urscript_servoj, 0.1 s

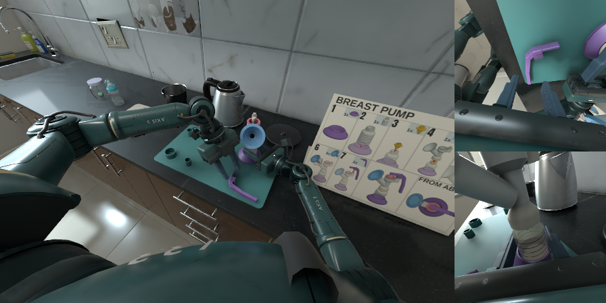R joints 29 -4 -25 60 -90 38 -84, 590 96 54, 48 87 -13, 88 -48 -1, 47. L joints 64 47 -73 104 -87 75 110, 427 124 98, -10 -43 -90, 86 -49 14, 40. Torso joints 460. Base. Head 19 46. Camera 106 26 529, 66 23 -72, 33 -95 0
servoj([0.5061, -0.0637, -0.4378, 1.0411, -1.5739, 0.6635, -1.4659]) # right
rq_move(146) # right
servoj([1.1141, 0.8249, -1.2681, 1.8086, -1.5179, 1.3095, 1.9140]) # left
rq_move(161) # left
set_torso([0.460])
set_base([0.000, 0.000, 0.0000])
set_head([0.3320, 0.8008])

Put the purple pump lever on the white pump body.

servoj([0.5055, -0.0635, -0.4374, 1.0422, -1.5730, 0.6640, -1.4663]) # right
rq_move(167) # right
servoj([1.0840, 0.8196, -1.2615, 1.7601, -1.4621, 1.2997, 2.0195]) # left
rq_move(171) # left
set_base([0.000, 0.000, -0.0001])
